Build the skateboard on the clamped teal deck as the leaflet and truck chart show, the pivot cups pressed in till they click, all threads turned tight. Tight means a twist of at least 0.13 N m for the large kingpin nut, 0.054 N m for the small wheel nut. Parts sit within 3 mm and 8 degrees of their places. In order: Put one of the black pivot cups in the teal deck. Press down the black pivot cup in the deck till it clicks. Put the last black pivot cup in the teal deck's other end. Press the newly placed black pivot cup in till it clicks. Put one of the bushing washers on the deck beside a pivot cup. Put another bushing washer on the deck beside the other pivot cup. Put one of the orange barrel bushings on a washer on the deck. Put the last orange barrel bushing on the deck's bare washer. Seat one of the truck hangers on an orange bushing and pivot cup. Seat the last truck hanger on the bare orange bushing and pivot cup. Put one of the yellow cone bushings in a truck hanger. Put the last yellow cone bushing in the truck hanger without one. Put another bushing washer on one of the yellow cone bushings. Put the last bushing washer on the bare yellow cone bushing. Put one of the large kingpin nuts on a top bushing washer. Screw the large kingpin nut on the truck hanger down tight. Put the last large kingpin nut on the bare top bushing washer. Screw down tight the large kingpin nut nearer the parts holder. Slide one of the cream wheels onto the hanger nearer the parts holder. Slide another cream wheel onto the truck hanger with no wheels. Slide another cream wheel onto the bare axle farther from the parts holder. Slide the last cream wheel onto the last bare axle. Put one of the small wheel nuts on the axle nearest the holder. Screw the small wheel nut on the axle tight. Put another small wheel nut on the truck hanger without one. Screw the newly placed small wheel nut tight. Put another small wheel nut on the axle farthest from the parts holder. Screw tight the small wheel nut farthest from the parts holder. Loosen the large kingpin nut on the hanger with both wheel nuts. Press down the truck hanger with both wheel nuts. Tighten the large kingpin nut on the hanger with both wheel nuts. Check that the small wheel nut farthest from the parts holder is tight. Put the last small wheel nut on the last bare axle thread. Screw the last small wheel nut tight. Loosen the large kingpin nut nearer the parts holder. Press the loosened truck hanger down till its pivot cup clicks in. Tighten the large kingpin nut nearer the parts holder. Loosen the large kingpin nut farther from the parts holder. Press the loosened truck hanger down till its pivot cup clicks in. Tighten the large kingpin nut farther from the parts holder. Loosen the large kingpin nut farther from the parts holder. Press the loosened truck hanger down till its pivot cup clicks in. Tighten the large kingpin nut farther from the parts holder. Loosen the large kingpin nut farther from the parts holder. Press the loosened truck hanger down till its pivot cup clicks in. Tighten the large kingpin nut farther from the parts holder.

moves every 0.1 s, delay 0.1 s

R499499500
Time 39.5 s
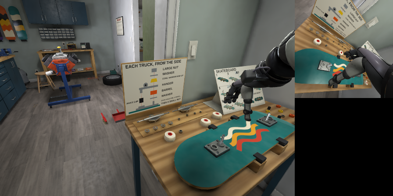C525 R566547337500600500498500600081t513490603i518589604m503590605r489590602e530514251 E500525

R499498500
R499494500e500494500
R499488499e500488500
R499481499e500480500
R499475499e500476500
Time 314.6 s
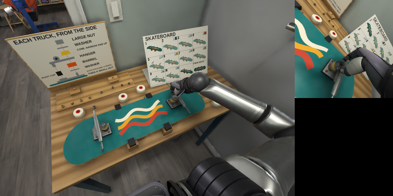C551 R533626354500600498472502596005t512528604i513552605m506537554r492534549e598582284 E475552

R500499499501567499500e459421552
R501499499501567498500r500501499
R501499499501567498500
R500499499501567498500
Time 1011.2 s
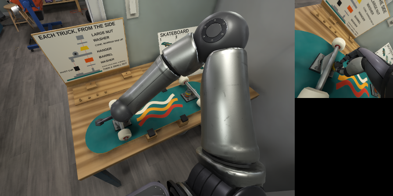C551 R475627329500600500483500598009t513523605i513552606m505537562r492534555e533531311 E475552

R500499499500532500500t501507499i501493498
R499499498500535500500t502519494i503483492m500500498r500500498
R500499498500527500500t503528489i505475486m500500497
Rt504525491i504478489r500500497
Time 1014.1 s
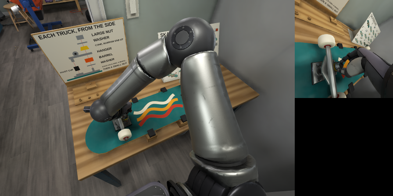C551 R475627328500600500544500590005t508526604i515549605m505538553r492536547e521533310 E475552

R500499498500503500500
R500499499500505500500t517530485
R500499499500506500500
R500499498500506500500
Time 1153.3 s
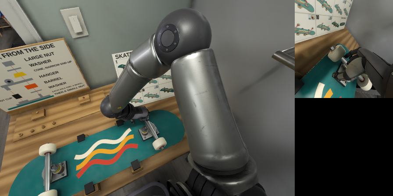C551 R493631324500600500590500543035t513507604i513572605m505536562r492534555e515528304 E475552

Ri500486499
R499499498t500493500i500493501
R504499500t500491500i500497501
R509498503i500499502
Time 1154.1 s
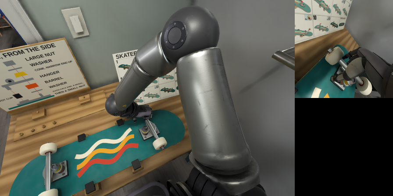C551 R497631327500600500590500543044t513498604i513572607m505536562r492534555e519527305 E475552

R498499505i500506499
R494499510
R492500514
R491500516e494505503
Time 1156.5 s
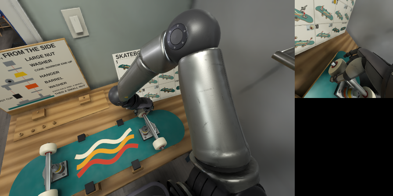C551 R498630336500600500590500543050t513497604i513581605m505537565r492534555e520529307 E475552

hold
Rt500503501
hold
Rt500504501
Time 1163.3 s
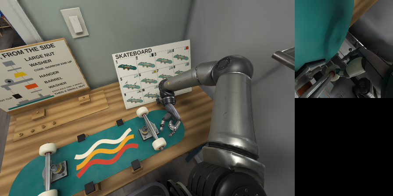C551 R521634311451528417587525457017t513519605i513559606m505537563r492534555e556558319 E475552

hold
hold
R499483499
R499468499
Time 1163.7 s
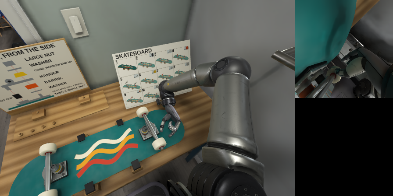C551 R521635311451528418587525457017t513519605i513559606m505537563r492534555e556559320 E475552

R499455499
R500454498
R500466498
hold
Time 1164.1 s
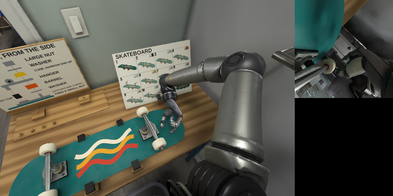C551 R521623311451529418587526457017t513519605i513559606m505537563r492534555e560552316 E475552

hold
hold
hold
B499500500
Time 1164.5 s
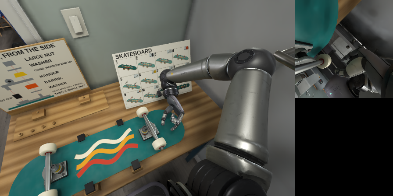C551 R521618311451528418587525457017t513519605i513559606m505537563r492534555e562550315 E475552

B490499500
B475497500
B460494500
B453493499
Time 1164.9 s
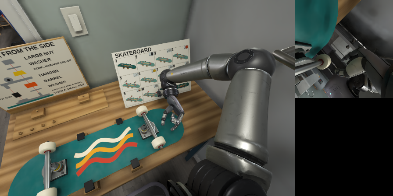C552 R522619310451528417587525457017t513519605i513559606m505537563r492534555e563550313 E475552

B454494499
B464495500
B481497500
R496501504
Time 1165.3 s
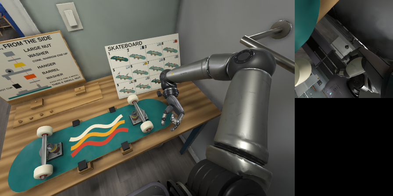C551 R521618311451529418587526457017t513519605i513559606m505537563r492534555e561550317 E475552

hold
hold
hold
hold
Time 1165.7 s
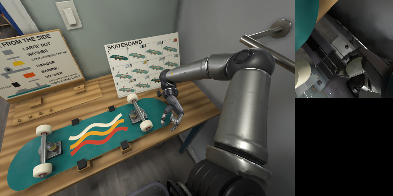C551 R521618310451528418587525457017t513519605i513559606m505537563r492534555e562550314 E475552

hold
hold
R505494515509503492500t500501500i500499500
R511488529518505484500
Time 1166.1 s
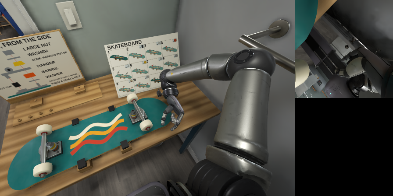C551 R521618311451528418587525457017t513519605i513559606m505537563r492534555e562550315 E475552

R516483541525507478500
R517482544527508476500
R517482545528508476500
R517483545529508475500
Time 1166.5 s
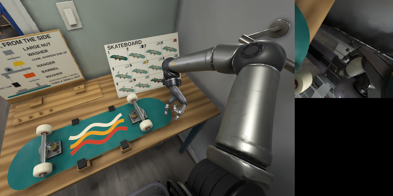C551 R526615323454556431588518456015t513520605i513559606m505537563r492534555e561543313 E475552

R517483545529508475500
R516483545529508475500
R516484545528508476500
R515484544528508476500
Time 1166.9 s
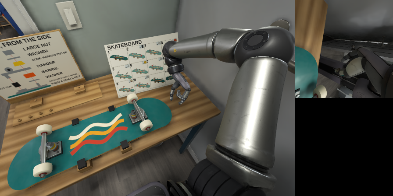C551 R532611339469586458587508452015t513520605i513559606m505537563r492534555e557536310 E475552

R516485544528508476500
R514486542527507477500e472489500
R510490530520505483500
hold
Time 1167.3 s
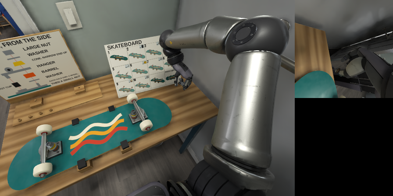C551 R538607355492599490584501445015t513520605i513559606m505537563r492534555e549532309 E475552

hold
hold
hold
hold
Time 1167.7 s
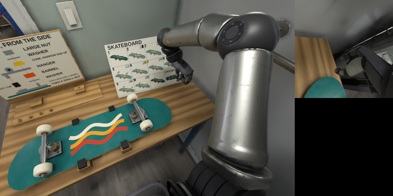C551 R540606360500600500582500443015t513520605i513559606m505537563r492534555e546531310 E475552

R492501496500487500500
R486503492500474500500
R480504489500464500500
R478504488500461500500
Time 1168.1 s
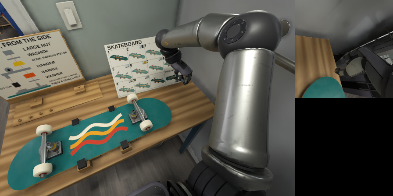C551 R538606359500600500588500453015t513520605i513559606m505537563r492534555e545529308 E475552

R478504489500460500500
R478505489500460500500
R479505490500460500500
R479505489500460500500
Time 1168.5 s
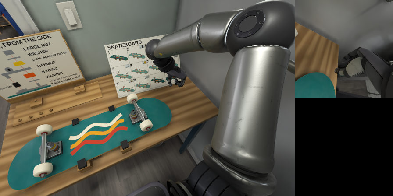C551 R531608355500600500600500497015t513520605i513559606m505537563r492534555e546525305 E475552

R479505489500460500500e505489487
R478505489500460500500
R478505489500460500500
R478505489500460500500
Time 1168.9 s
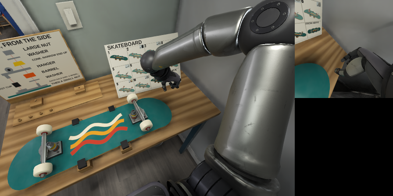C551 R524610352500600500591500542015t513520605i513559606m505537563r492534555e548521301 E475552

R479505489500461501500
R479505489500461501500
R478505489500460500500
R478505489500460500500
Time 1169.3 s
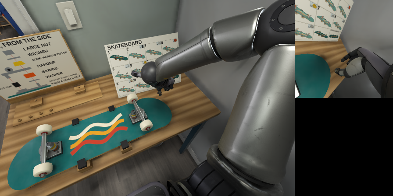C551 R517612349500600500563500578015t513520605i513559606m505537563r492534555e551520298 E475552

R478505489500460500500
R479505489500460500500
R479505489500460501500
R478505489500460501500
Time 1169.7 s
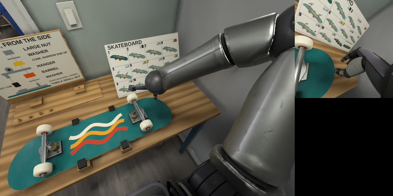C551 R511614345500600500521500598015t513520605i513559606m505537563r492534555e557520296 E475552

R478505489500460500500
R478505490500460500500
R478505490500460500500
R478505490500461500500e504504502
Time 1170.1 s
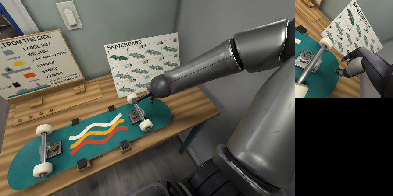C551 R503615342500600500475500597015t513520605i513559606m505537563r492534555e561522296 E475552

R479505490500461500500e496500503
R479506490500460500500e485495503
R479505490500460501500
R478505489500460501500
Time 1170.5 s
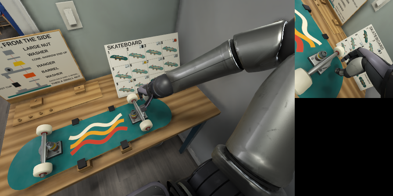C551 R496617339501600500434500576015t513520605i513559606m505537563r492534555e560522296 E475552

R478505489500460501500
R478506489500461500500
R480509490499462500500
R482511491499466500500
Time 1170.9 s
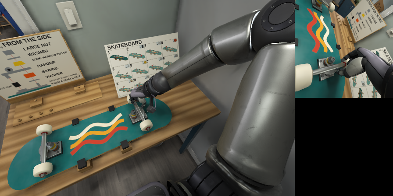C551 R490619336500600501408500538015t513520605i513559606m505537563r492534555e547518298 E475552

R488509493499477500500
R493505496500488500500
hold
hold
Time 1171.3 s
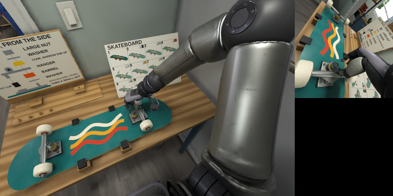C551 R485622333500600500400500508015t513520605i513559606m505537563r492534555e540520301 E475552

hold
hold
hold
R498503499
R498506499500503500500
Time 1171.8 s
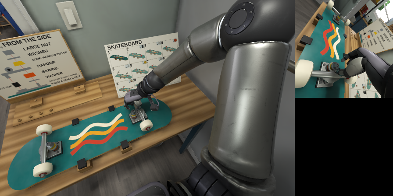C551 R485623333500600500400500508015t513520605i513559606m505537563r492534555e540520301 E475552

R497507500500520500500
R498507499500540500500
R499504498500556500500e562535515
R502501497500564499500
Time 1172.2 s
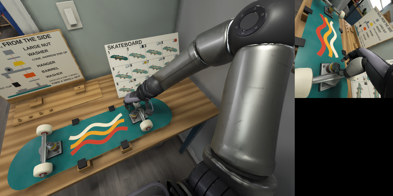C551 R484625333500600500406500534015t513520605i513559606m505537563r492534555e545523303 E475552

R503498500501567500500
R501497501501569500500
R499498501502570500500
R499499500501570499500
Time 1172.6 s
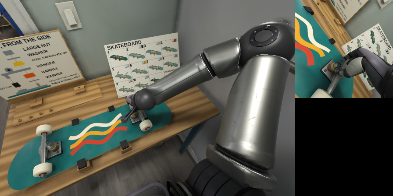C551 R484625333500600499456501590015t513520605i513559606m505537563r492534555e556534309 E475552

R500499500501569499500
R500499499501569499500
R500499499501569499500e450509507
R499499498501569499500
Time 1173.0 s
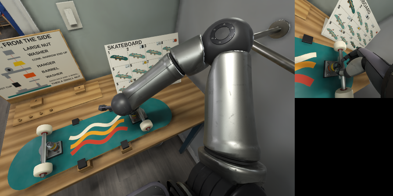C551 R485625334499600499533501594015t513520605i513559606m505537563r492534555e539534313 E475552

R499500498500569499500
R499500498500569499500
R499500498500569500500
R499499498500569500500
